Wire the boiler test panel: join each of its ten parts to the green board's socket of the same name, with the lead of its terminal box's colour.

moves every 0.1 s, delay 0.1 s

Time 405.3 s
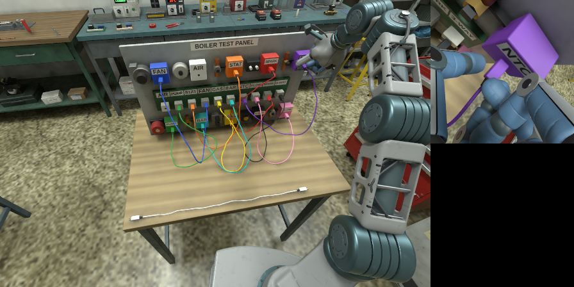C550 R592594427494580560597491522007t500460654i477500598m500486635r498500650e591567321 E509550

Rt500505503
Rr504500498
Rt500502500
hold
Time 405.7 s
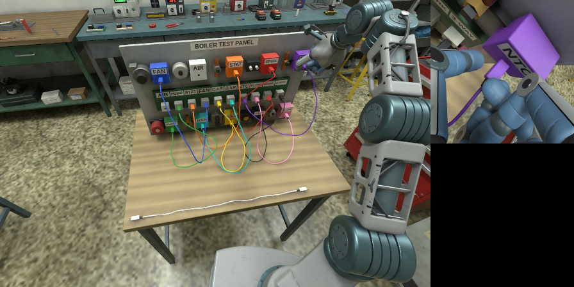C550 R592594427494580560597491522008t500459658i477500598m500486635r498500651e591567321 E509550

Rt500501500
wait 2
Re502505502
Re505512506
Re507517509
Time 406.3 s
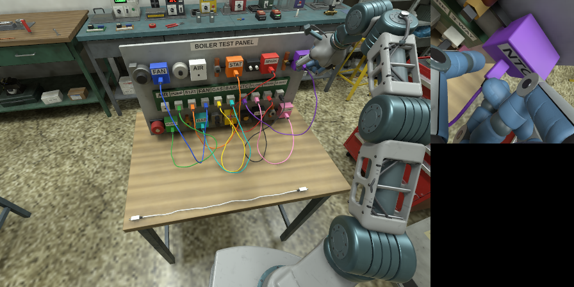C550 R592594427494580560597491522006t500461658i477500598m500486635r498500651e591567321 E509550

Re507518511
Re506516511
Re506512513
Re505509513
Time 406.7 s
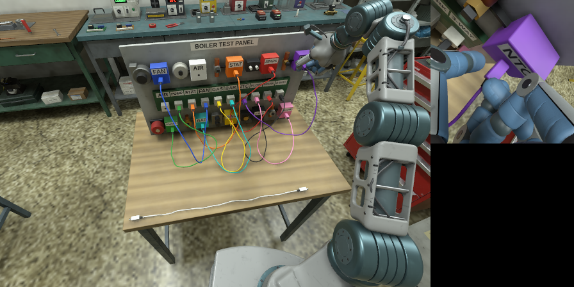C550 R592594427494580560597491522006t500461658i477500598m500486635r498500651e594575326 E509550

Re504506513
hold
Re501502510
hold
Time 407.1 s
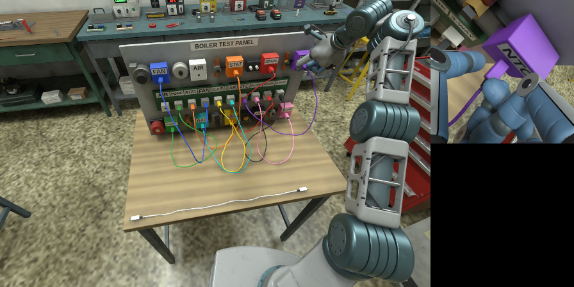C550 R592594427494580560597491522006t500461658i477500598m500486635r498500651e595578330 E509550

Re500500510
R500499500e498499512
Re496499512
hold
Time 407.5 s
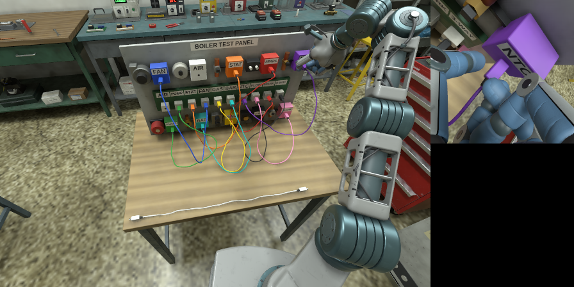C550 R592594427494579561597491522006t500461658i477500598m500486635r498500651e595578335 E509550

Re494498508
hold
Re491498507
Re489497506
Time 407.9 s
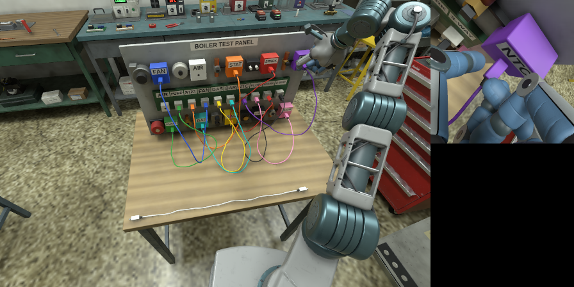C550 R592594427494579561597491522006t500461658i477500598m500486635r498500651e594578338 E509550

Re488497504
Re488496501
Re487496499
Re486494497
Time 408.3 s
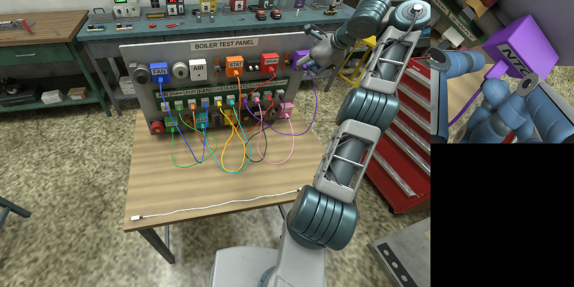C550 R592594427494579560597491522006t500461658i477500598m500486635r498500651e589576340 E509550

Re485495496
Re485495495
Re484492493
R500496498e484488490
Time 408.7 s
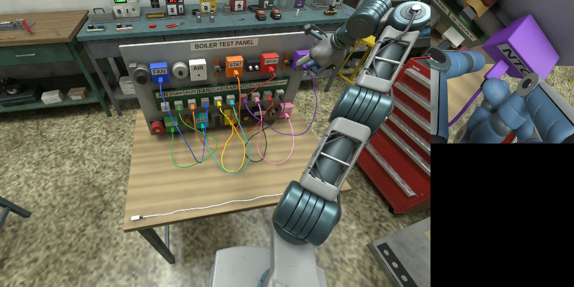C550 R592594427494580560597491522006t500461658i477500598m500486635r498500651e583574338 E509550

R499484492500502500500e490480485
R500473483500506501500e491474479
R502470468500512502500e478471470
R501476461500515503500e465474466
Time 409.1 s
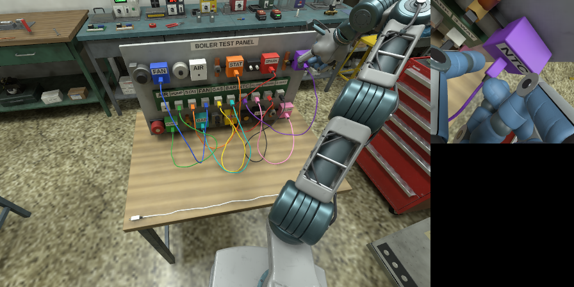C550 R591588423495580560598492519006t500461658i477500598m500486635r498500651e578566332 E509550

R498492466500513503500e459484470
R500507474500510502500e459492476
R502513478499509502500e463496479
R500513478499509502500e465494478
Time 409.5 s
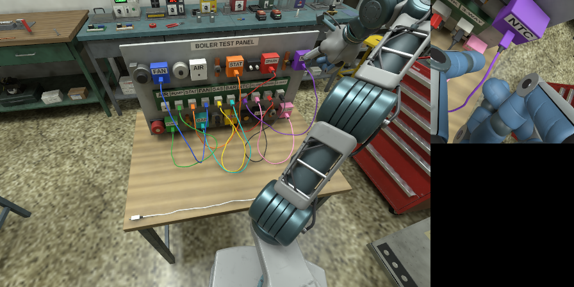C550 R592584410502579561600496501006t500461658i477500598m500486635r498500651e563559319 E509550

R500522475500512502500e456495472
R499537470500517503500
R497545466501520504500
R498549467501520504500
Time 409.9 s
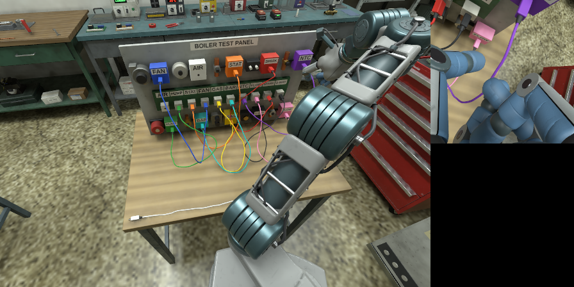C550 R592594399509579560599501484006t500461658i477500598m500486635r498500651e545557307 E509550

R500551469501520503500
R498552471501521503500
R495551470501521503500
R495551469502520503500
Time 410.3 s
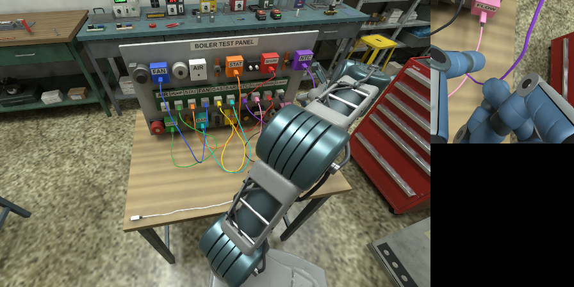C550 R591615386521579558590508457006t500461658i477500598m500486635r498500651e531555295 E509550

R495550469502520503500
R494548468503520503500
R494546465503520503500
R494544462503520503500e495503488
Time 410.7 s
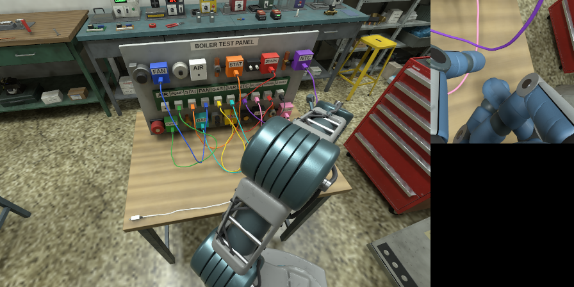C550 R590635372533578553573514433006t500461658i477500598m500486635r498500651e526554288 E509550

R493540460503520502500
R493536456504520502500
R494532453504520502500
R494528451504519501500
